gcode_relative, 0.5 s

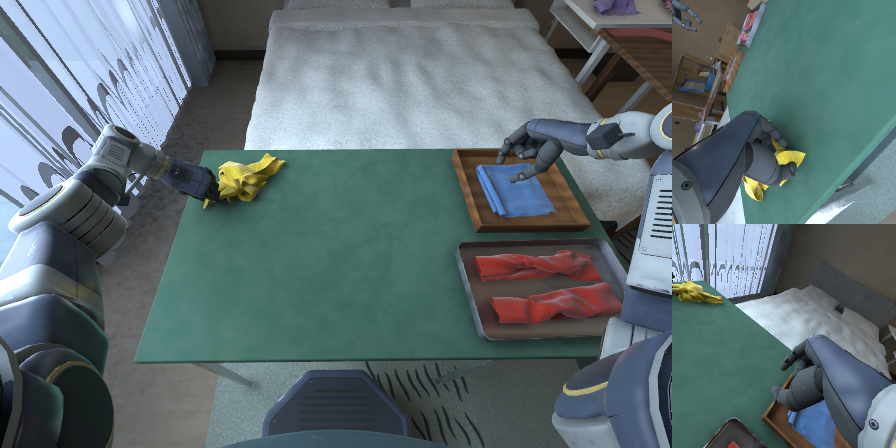R 482 -332 1043, 5 28 -96, 94 31 14, 16, tips 15 25 124, 15 69 126, 7 43 74, -10 40 66, -22 39 59. L 582 344 822, 29 -4 -96, 23 97 2, 14, tips 15 -26 125, 15 -68 125, 6 -43 75, -10 -40 66, -22 -40 59. Base. Head 0 57. Camera 73 -1 1461, 56 0 -83, 0 -100 0

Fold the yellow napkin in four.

T2 G91 G1 X0.0 Y0.9 Z-0.8 A0.4 B0.0 C-0.2 S14.6
